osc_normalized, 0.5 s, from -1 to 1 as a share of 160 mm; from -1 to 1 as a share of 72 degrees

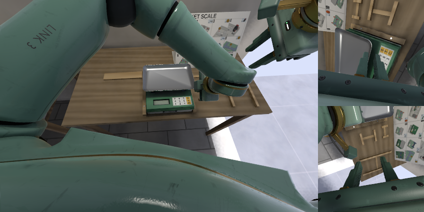R 436 -210 354, 34 3 -94, 91 26 34, 44. L 429 -103 187, 50 12 -86, -83 -21 -52, 14. Base. Camera 123 11 566, 44 8 -90, 19 -98 0

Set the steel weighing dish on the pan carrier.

[0.000, 0.000, 0.000, 0.000, 0.000, 0.000, 0.20, -0.102, 0.028, 0.212, 0.000, 0.001, 0.003, -0.68, 0.000, 0.000, 0.000]
